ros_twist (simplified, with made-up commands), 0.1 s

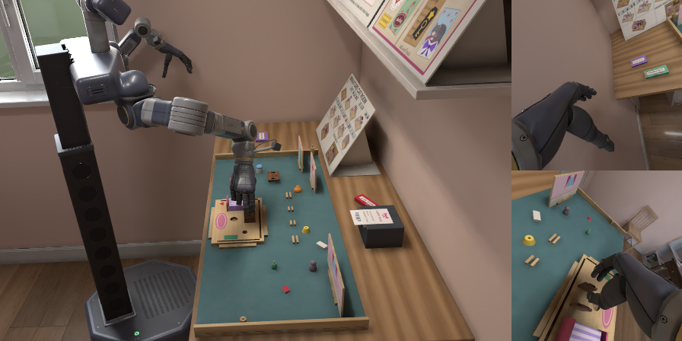R 330 -451 884, -2 1 -100, -44 -90 0, 29, tips 15 25 125, 24 68 126, 6 68 125, -10 40 66, -22 39 59. L 367 367 1091, 0 0 -100, -100 0 0, 96, tips 15 12 123, 21 -106 124, 4 -106 125, -13 -107 122, -28 -104 102. Base. Camera -133 -1566 1697, 35 80 -49, 90 -42 -4

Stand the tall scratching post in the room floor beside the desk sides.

right_twist: {linear: {x: 0.107, y: 0.073, z: 0.070}, angular: {x: 0.13, y: -0.05, z: 0.49}}
right_gripper: {position: 0.029}
right_thumb: {thumb_x: 0.000, thumb_y: 0.000, thumb_z: 0.000}
right_index: {index_x: 0.000, index_y: 0.000, index_z: 0.000}
right_middle: {middle_x: 0.000, middle_y: 0.000, middle_z: 0.000}
right_ring: {ring_x: 0.000, ring_y: 0.000, ring_z: 0.000}
right_little: {little_x: 0.000, little_y: 0.000, little_z: 0.000}
left_twist: {linear: {x: 0.000, y: 0.000, z: 0.000}, angular: {x: 0.00, y: 0.00, z: 0.00}}
left_gripper: {position: 0.096}
left_thumb: {thumb_x: 0.000, thumb_y: 0.000, thumb_z: 0.000}
left_index: {index_x: 0.000, index_y: 0.000, index_z: 0.000}
left_middle: {middle_x: 0.000, middle_y: 0.000, middle_z: 0.000}
left_ring: {ring_x: 0.000, ring_y: 0.000, ring_z: 0.000}
left_little: {little_x: 0.000, little_y: 0.000, little_z: 0.000}
cmd_vel: {linear: {x: 0.000, y: 0.000}, angular: {z: 0.00}}
